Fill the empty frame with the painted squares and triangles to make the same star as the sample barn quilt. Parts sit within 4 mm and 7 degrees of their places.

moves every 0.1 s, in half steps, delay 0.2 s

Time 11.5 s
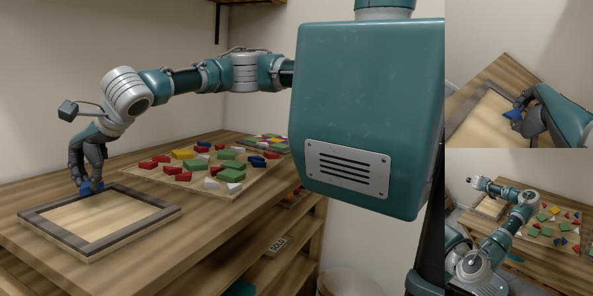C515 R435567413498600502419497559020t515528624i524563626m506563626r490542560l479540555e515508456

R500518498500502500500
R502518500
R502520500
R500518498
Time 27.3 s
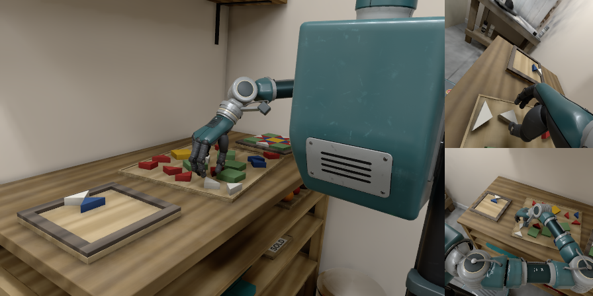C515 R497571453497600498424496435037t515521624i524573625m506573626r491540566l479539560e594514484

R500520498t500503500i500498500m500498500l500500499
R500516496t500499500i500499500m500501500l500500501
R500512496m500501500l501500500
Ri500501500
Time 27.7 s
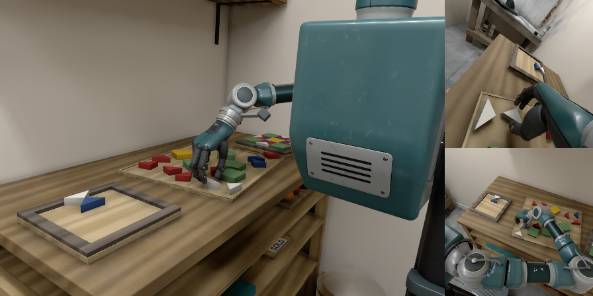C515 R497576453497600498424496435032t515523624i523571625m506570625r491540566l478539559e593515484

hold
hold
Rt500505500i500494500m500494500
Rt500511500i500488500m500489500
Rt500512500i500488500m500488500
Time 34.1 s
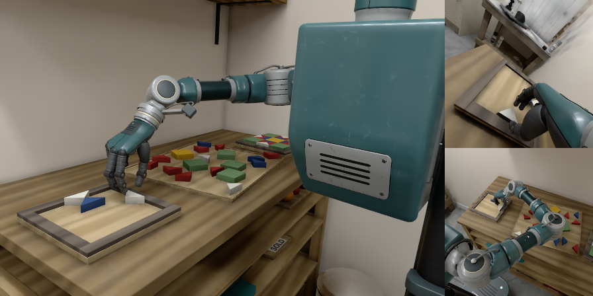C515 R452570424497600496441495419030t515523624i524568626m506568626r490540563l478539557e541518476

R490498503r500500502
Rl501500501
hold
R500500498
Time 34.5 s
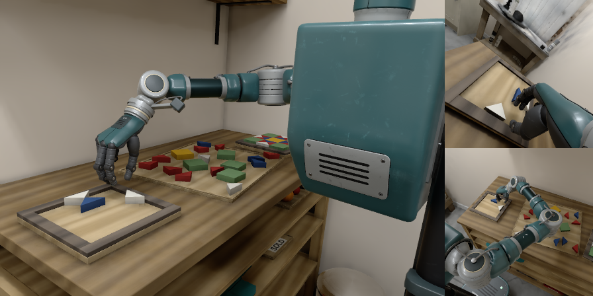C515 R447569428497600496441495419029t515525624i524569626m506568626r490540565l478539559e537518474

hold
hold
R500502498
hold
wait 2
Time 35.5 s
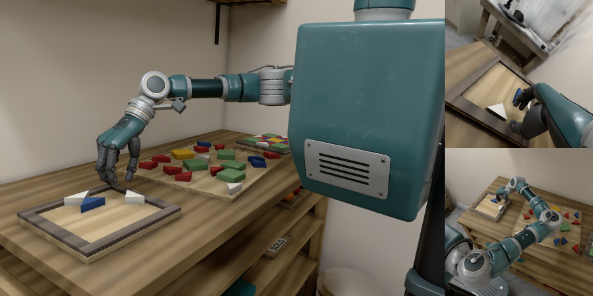C515 R448569427497600497441496419025t515526625i524566626m506566626r490540566l479539560e538518474

R517500483504500496500t500506500i500494500m500495500
R509500488t500505500i500493500m500494500
R502508492t500506500i500493500m500494500
R502514496t500506500i500493500m500494500
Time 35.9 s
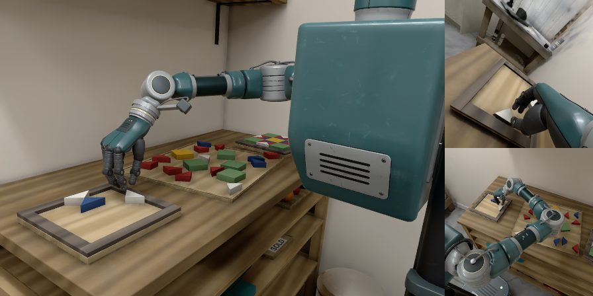C515 R452569423499600500441499419010t515534625i524557626m506559626r490540566l479539560e539515475

R500510498t500506499m500494499
Rt500506499
R500500496t500505499i499497499l500500499
Rt500504499i499497499r500501498l500500498
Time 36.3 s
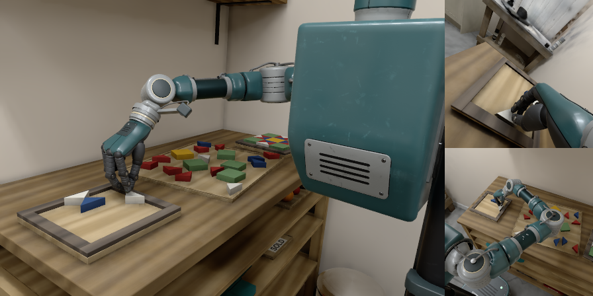C515 R452572423499600500441499419000t515540624i524551626m506552625r490540566l479539560e539516475

Rt500504499m500498500r500500497l500500497
Rm500498499r500500497
Rr500500497l500501498
R502498498r500501498
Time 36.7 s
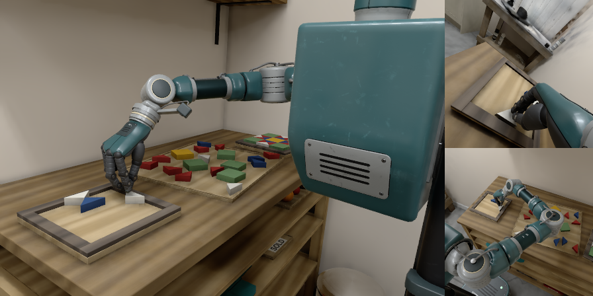C515 R452572423499600500441499419000t515542624i524550626m506551625r490540563l479539557e539516475

hold
Rr500501499l501500499
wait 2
R500502496502500498500
R500506496
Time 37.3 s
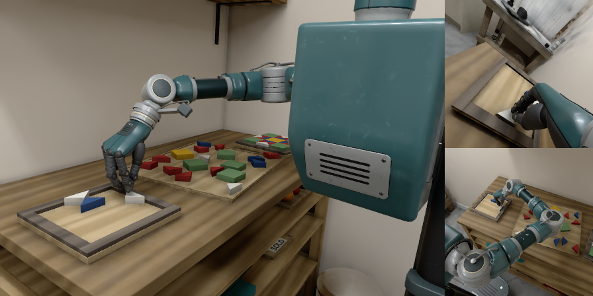C515 R452571423499600500441499419000t515542624i524550626m506551625r490541561l479540555e539516475

R498510496
R498510496
R500506496
hold
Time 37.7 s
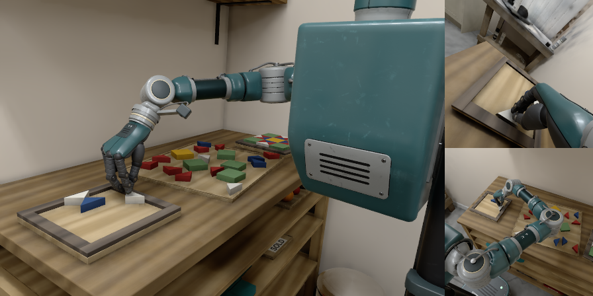C515 R452573423500600500441501419000t515542624i524550626m506551625r490541561l479540555e538517474

hold
R502488498
R500474502
R489468509i499498499
R479476517
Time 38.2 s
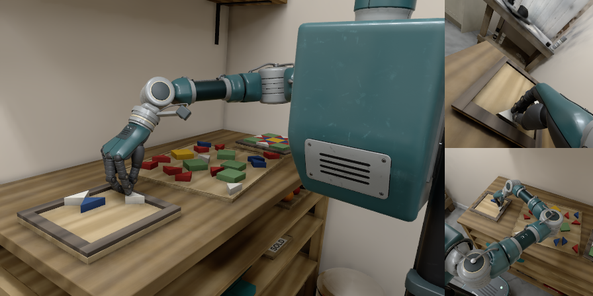C515 R452572423500600500441501419000t515542624i524550626m506551625r490541561l479540555e538516474

R475486521
R477494519
R485498511
R496498502500500500500
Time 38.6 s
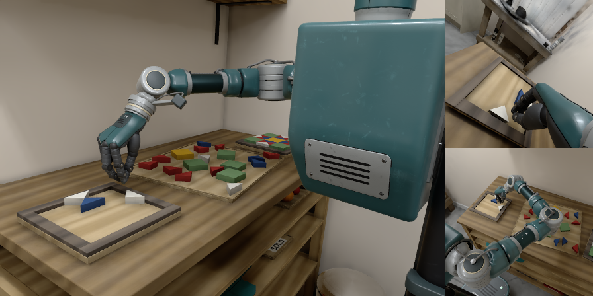C515 R449567426500600500441500419000t515542624i523551626m506551625r490541561l479540555e537515474

hold
R500500498
R500500498
R502500496
R515504489e512496507
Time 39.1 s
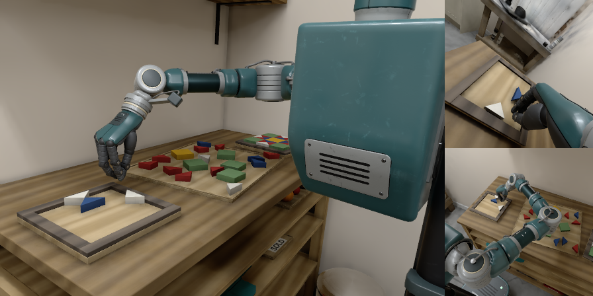C515 R447567428500600500441500419000t515542624i523551626m506551625r490541561l479540555e536515473

R529510481e519500511
R535510480e525504513
R535512480e521504511
R525512483e518502509
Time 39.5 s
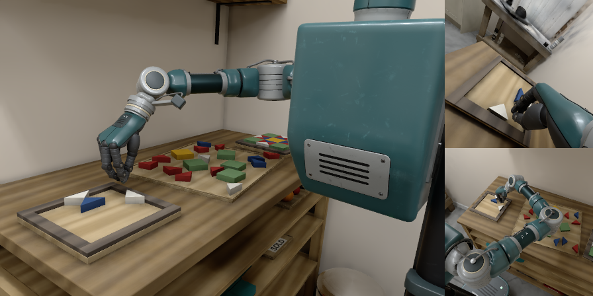C515 R450568426500600500441500419000t515542624i523551626m506551625r490541561l479540555e538515474

R515512489
R504514494
R500516496
R500510498
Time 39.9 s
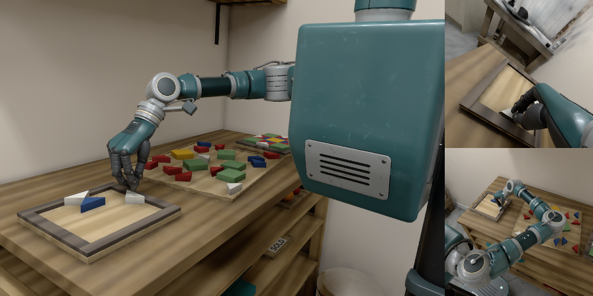C515 R455571423500600500441500419000t515542624i523551626m506551625r490541561l479540555e541515476

R500502498500500502500
hold
hold
hold
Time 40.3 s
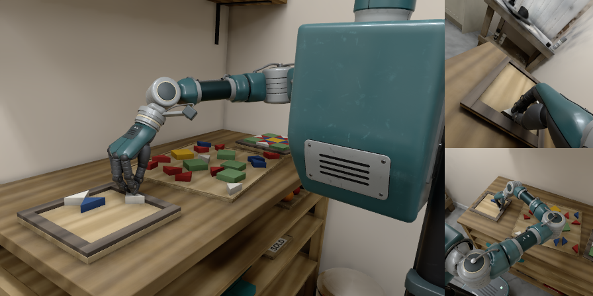C515 R455573423499600500441500419000t515542624i523551626m506551625r490541561l479540555e541517476

R502500496
R502502496500500498500
R502504498
R500506498
hold
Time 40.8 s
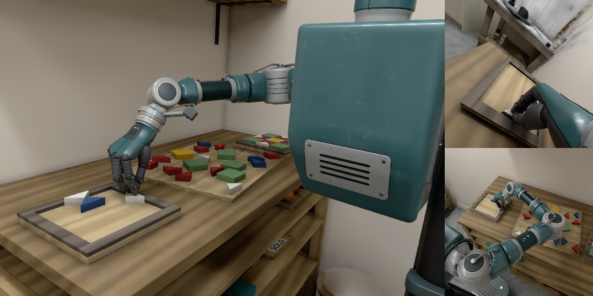C515 R456573423500600500441500419000t515542624i523550626m506551625r490541561l479540555e541517476

hold
R502492498
R498480500
R484474507
R467476512
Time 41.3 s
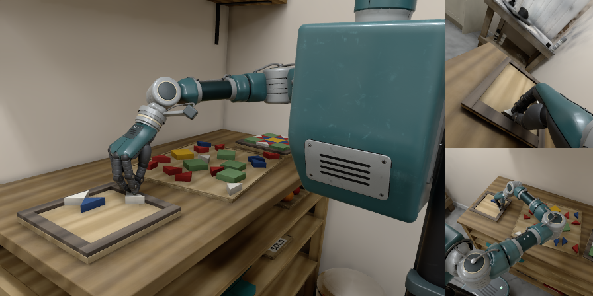C515 R455572423500600500441500419000t515542624i523550626m506551625r490541561l479540555e541516476

R459484516
R461492516e473496485
R477498511
hold
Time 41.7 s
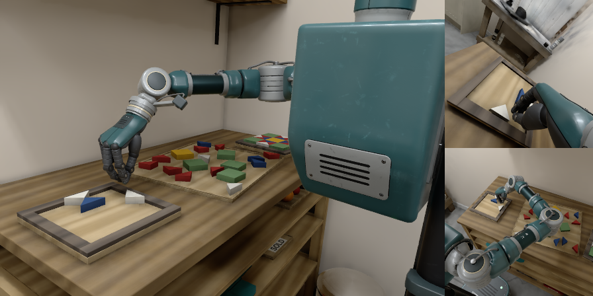C515 R449568427500600500441500419000t515542624i523550626m506551625r490541561l479540555e537516474

hold
hold
R515504489
R529508481
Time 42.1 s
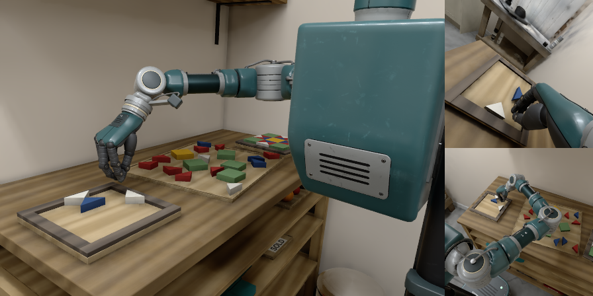C515 R447568428500600500441500419000t515542624i523550626m506551625r490541561l479540555e536515473

R537508478
R535508480502498502500
R525508483
R515508489500500500500
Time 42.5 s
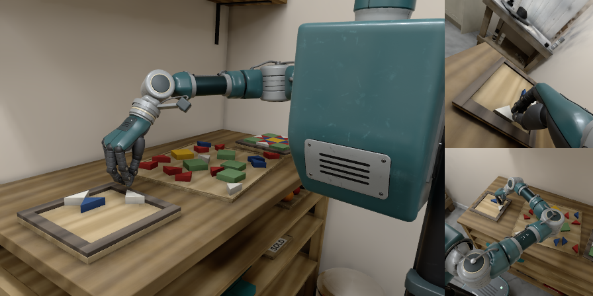C515 R454570424499600500442500419000t515542624i523550626m506551625r490541561l479540555e540515476

R506512494
R502516498
R500510498
hold
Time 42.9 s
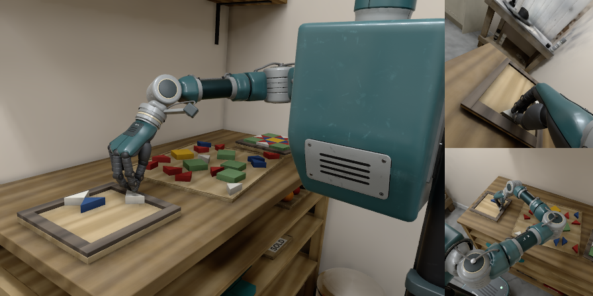C515 R456573423499600500442500419000t515542624i523550626m506551625r490541561l479540555e542517476

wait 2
R500502498
R500504498
R500504496
R500506496
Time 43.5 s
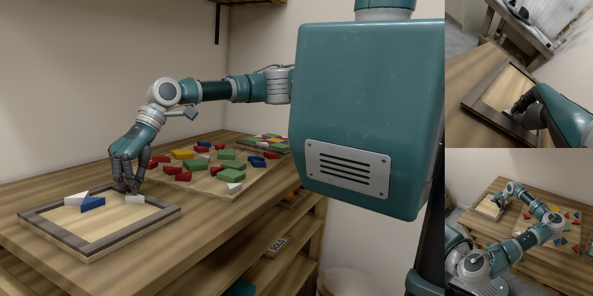C515 R456573423499600500442500419000t515542624i523550625m506551625r490541561l479540555e542517476

hold
R500506498500500498500
hold
hold
R502492498e502490502
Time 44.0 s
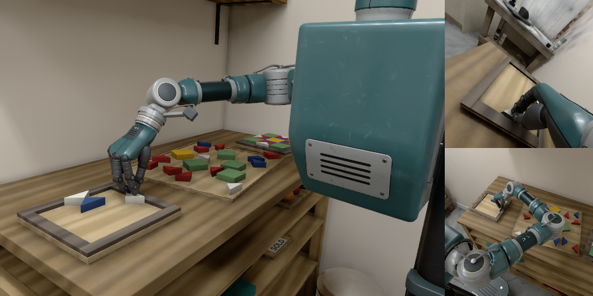C515 R455573423500600500442500419000t515541624i523549625m506551625r490541561l479540555e541518476

R498480502e500482502
R484474507500502500500
R469476514
R461484518
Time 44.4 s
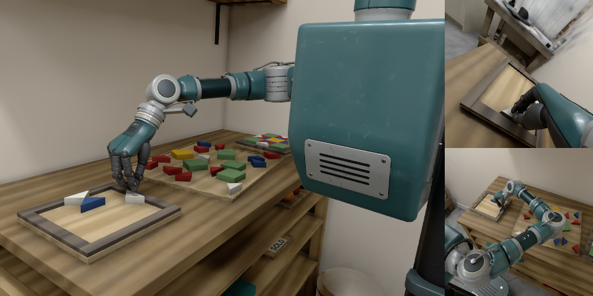C515 R454570424500600500441500419000t515542624i523550625m506551625r490541561l479540555e540515476

R461492516
R478498509
hold
R500498498
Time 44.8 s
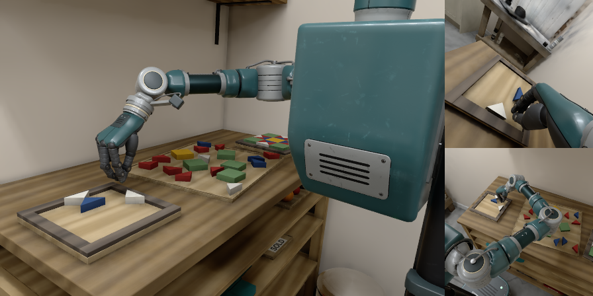C515 R447568428500600500441500419000t515542624i523550625m506551625r490541561l479540555e536515473

hold
R502500494
R515504489
R529508481
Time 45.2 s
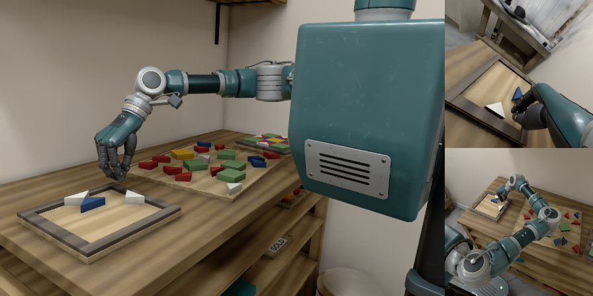C515 R447568428500600500441500419000t515542624i523550625m506551625r490541561l479540555e536515473

R535508480
R533508480e519496511
R525508485
R515508489
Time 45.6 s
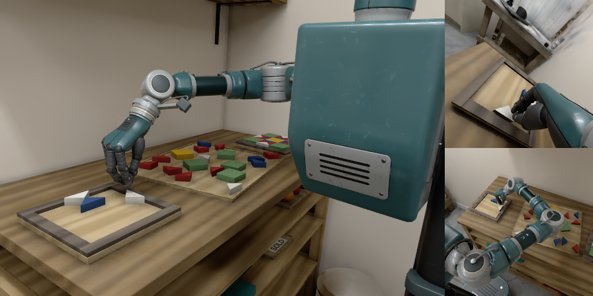C515 R453570425500600500441500419000t515542624i523550625m506551625r490541561l479540555e539516475

R506512492
R502516496
hold
hold
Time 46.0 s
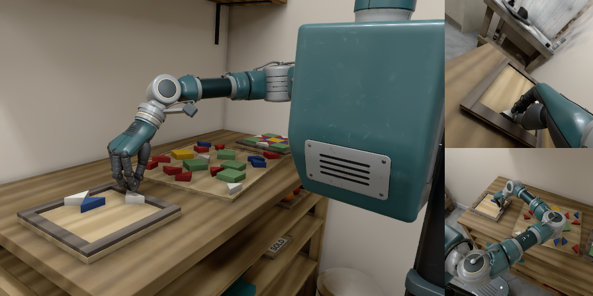C515 R455572423500600500441500419000t515542624i523550625m506551625r490541561l479540555e541516476

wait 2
R500500498
R500502498502500502500
R502504498
R502504496
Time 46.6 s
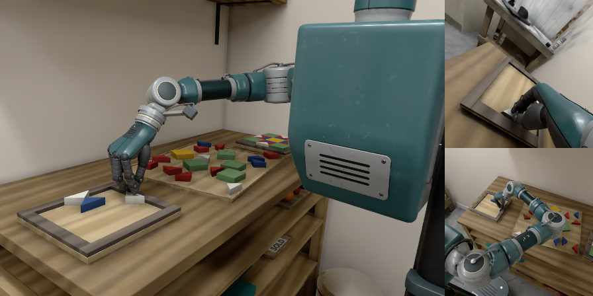C515 R455573423500600500441500419000t515542624i523550625m506551625r490541561l479540555e541516476

R500506496
hold
hold
R500492498500498498500
R498480500
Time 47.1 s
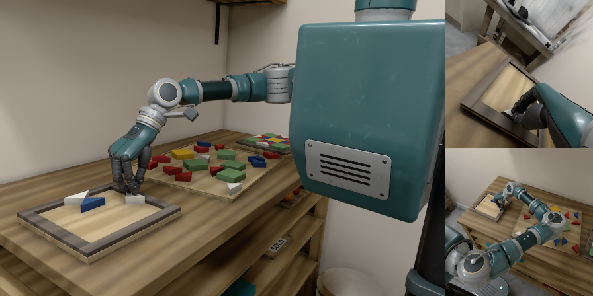C515 R456573423499600500441500419000t515542624i523549625m506551625r490541561l479540555e542517476

R484474507500500498500
R469476514
R461486518
R461494516
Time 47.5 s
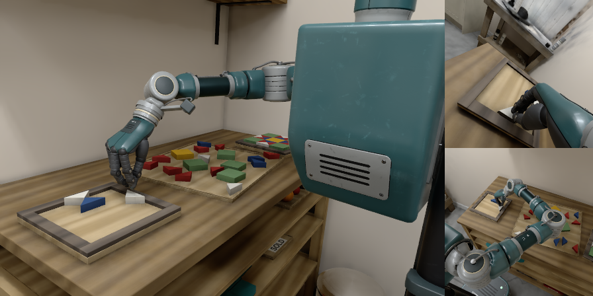C515 R452569425501600500441501419000t515542624i523550625m506551625r490541561l479540555e539515475

R478498509
R494498502
hold
hold
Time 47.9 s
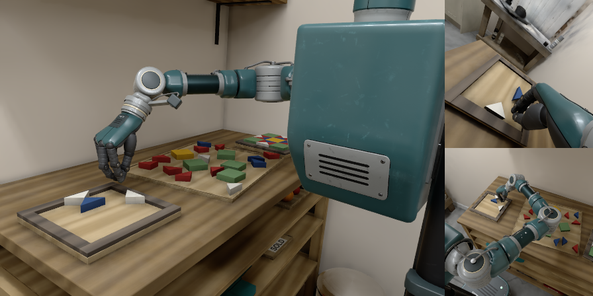C515 R447568428501600500441501419000t515542624i523550625m506551625r490541561l479540555e535516473

R500484498e498488500
R500470496500498500500t501499499i500503500m500503500r500500501l500500501e496478500
R508470492500488500500t500490500i501511501m500511501r500499503l500500502e500490500
R517478487498476500500t500484500i501516500m500513500r500499505l500500503e498504498
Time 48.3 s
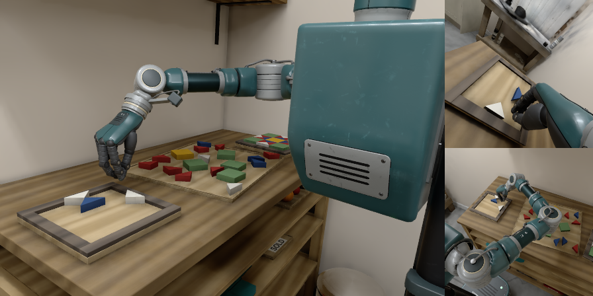C515 R447566428500600500441500419000t515542624i523550625m506551625r490541561l479540555e536515473

R525488481498462500500t500485500i500515500m500515500e490510493
R531494478498450500500i500510499l500500502e483512489
R537498474498440500500t500496500e477514485
R541500472496434498500i500502500e477512483
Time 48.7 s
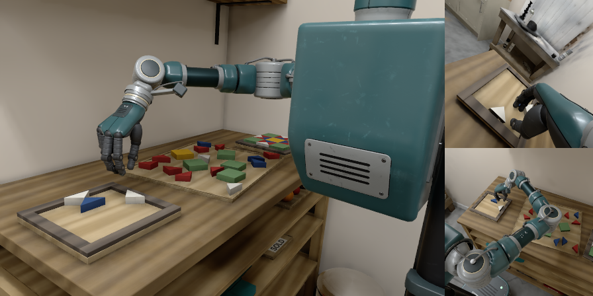C515 R451562425500600499461499408024t515527624i524566626m506566625r490540565l479540558e535514473

R544502470496432498500l500499501e469512478
R544502470498430496500e465508474
R544504468498430496500e465508472
R542506468498432496500e467504472
